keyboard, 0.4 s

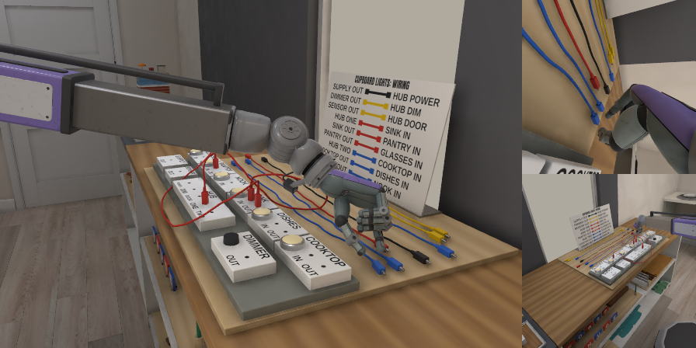R 178 320 617, 13 74 -66, 98 0 20, 6, tips 15 30 122, 15 65 123, 7 36 87, -8 31 78, -18 32 70. Base. Camera 1212, 0 30 95, 100 1 0

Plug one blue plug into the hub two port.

> f4 x1
